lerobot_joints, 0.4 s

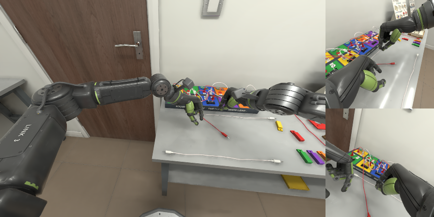R joints 115 63 -114 120 56 -46 74, 521 -204 118, 22 24 -95, 97 5 24, 0, tips 15 42 124, 16 54 126, 6 43 74, -10 40 66, -21 39 59. L joints 90 23 -90 93 98 -43 42, 461 -105 92, -39 -44 -81, -79 61 5, 11, tips 15 -29 124, 15 -66 125, 7 -44 74, -10 -41 66, -22 -39 60. Torso joints 239. Base. Head 6 42. Camera 105 7 465, 74 7 -67, 10 -100 0
{"right_j1.pos": 114.5, "right_j2.pos": 62.9, "right_j3.pos": -113.8, "right_j4.pos": 119.8, "right_j5.pos": 56.1, "right_j6.pos": -46.3, "right_j7.pos": 74.2, "right_grip.pos": 0, "right_thumb_x.pos": 14.9, "right_thumb_y.pos": 42.1, "right_thumb_z.pos": 124.3, "right_index_x.pos": 16.2, "right_index_y.pos": 53.8, "right_index_z.pos": 126.0, "right_middle_x.pos": 6.4, "right_middle_y.pos": 43.3, "right_middle_z.pos": 73.7, "right_ring_x.pos": -10.1, "right_ring_y.pos": 40.1, "right_ring_z.pos": 65.8, "right_little_x.pos": -21.3, "right_little_y.pos": 39.0, "right_little_z.pos": 59.4, "left_j1.pos": 89.8, "left_j2.pos": 22.7, "left_j3.pos": -89.9, "left_j4.pos": 92.5, "left_j5.pos": 97.6, "left_j6.pos": -43.0, "left_j7.pos": 42.4, "left_grip.pos": 12, "left_thumb_x.pos": 14.9, "left_thumb_y.pos": -28.7, "left_thumb_z.pos": 124.0, "left_index_x.pos": 14.9, "left_index_y.pos": -66.0, "left_index_z.pos": 125.4, "left_middle_x.pos": 6.6, "left_middle_y.pos": -43.6, "left_middle_z.pos": 73.8, "left_ring_x.pos": -10.0, "left_ring_y.pos": -40.6, "left_ring_z.pos": 66.3, "left_little_x.pos": -21.6, "left_little_y.pos": -38.7, "left_little_z.pos": 59.7, "t1.pos": 239.3, "forward.pos": 0.0, "left.pos": 0.0, "turn_left.pos": 0.0, "pan.pos": 5.7, "tilt.pos": 42.0}

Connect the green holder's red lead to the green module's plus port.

{"right_j1.pos": 112.2, "right_j2.pos": 74.8, "right_j3.pos": -114.7, "right_j4.pos": 134.6, "right_j5.pos": 50.3, "right_j6.pos": -62.3, "right_j7.pos": 102.0, "right_grip.pos": 0, "right_thumb_x.pos": 15.9, "right_thumb_y.pos": 47.3, "right_thumb_z.pos": 122.6, "right_index_x.pos": 17.2, "right_index_y.pos": 49.5, "right_index_z.pos": 124.3, "right_middle_x.pos": 6.4, "right_middle_y.pos": 43.3, "right_middle_z.pos": 68.4, "right_ring_x.pos": -10.0, "right_ring_y.pos": 40.1, "right_ring_z.pos": 61.5, "right_little_x.pos": -20.9, "right_little_y.pos": 40.0, "right_little_z.pos": 55.2, "left_j1.pos": 83.3, "left_j2.pos": 3.7, "left_j3.pos": -85.8, "left_j4.pos": 70.9, "left_j5.pos": 104.6, "left_j6.pos": -45.0, "left_j7.pos": 26.7, "left_grip.pos": 12, "left_thumb_x.pos": 15.2, "left_thumb_y.pos": -28.2, "left_thumb_z.pos": 124.0, "left_index_x.pos": 15.5, "left_index_y.pos": -65.7, "left_index_z.pos": 125.3, "left_middle_x.pos": 6.6, "left_middle_y.pos": -43.5, "left_middle_z.pos": 73.8, "left_ring_x.pos": -10.0, "left_ring_y.pos": -40.7, "left_ring_z.pos": 66.5, "left_little_x.pos": -21.3, "left_little_y.pos": -38.6, "left_little_z.pos": 59.7, "t1.pos": 239.0, "forward.pos": 0.1, "left.pos": 0.0, "turn_left.pos": 0.0, "pan.pos": 5.7, "tilt.pos": 42.0}
